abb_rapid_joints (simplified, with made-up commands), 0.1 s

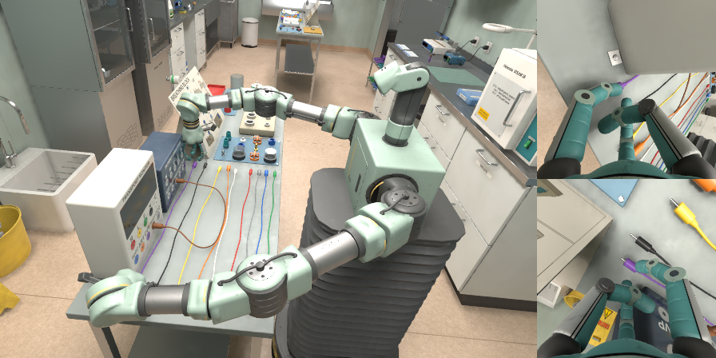R joints 96 23 -109 39 -114 102 69, 672 -324 899, 1 -14 -99, -8 99 -14, 33, tips 0 28 103, 20 12 146, -19 12 147. L joints 84 38 -93 36 -69 87 -108, 678 299 890, 22 -66 -72, 23 -68 69, 24, tips 0 -29 103, 13 -8 146, -14 -8 146. Torso joints 309. Base. Camera 357 798 1614, 0 -82 -58, -100 -6 7
T_ROB_R: MoveAbsJ [95.7,23.0,-108.6,39.1,-113.8,102.5,68.9], v10, fine, tool0;
T_ROB_R: g_MoveTo 33.2;
T_ROB_R: Set_thumb [0.0,28.4,102.5];
T_ROB_R: Set_index [19.8,11.5,146.5];
T_ROB_R: Set_middle [-19.3,11.5,146.6];
T_ROB_L: MoveAbsJ [84.1,37.6,-92.8,35.8,-68.7,86.6,-108.4], v10, fine, tool0;
T_ROB_L: g_MoveTo 23.8;
T_ROB_L: Set_thumb [0.0,-28.6,102.7];
T_ROB_L: Set_index [13.2,-7.8,146.4];
T_ROB_L: Set_middle [-13.8,-7.5,146.3];
Set_torso [309.0];
Set_base [0.0,0.0,0.0];

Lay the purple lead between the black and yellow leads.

T_ROB_R: MoveAbsJ [93.4,22.2,-108.1,36.7,-113.6,100.6,69.0], v100, fine, tool0;
T_ROB_R: g_MoveTo 32.9;
T_ROB_R: Set_thumb [0.0,28.6,102.3];
T_ROB_R: Set_index [19.3,11.9,146.4];
T_ROB_R: Set_middle [-19.3,11.7,146.5];
T_ROB_L: MoveAbsJ [82.5,36.2,-92.0,35.4,-68.1,84.5,-107.9], v80, fine, tool0;
T_ROB_L: g_MoveTo 23.4;
T_ROB_L: Set_thumb [0.0,-28.6,102.8];
T_ROB_L: Set_index [13.2,-7.1,146.4];
T_ROB_L: Set_middle [-13.5,-7.8,146.0];
Set_base [0.2,0.0,0.0];
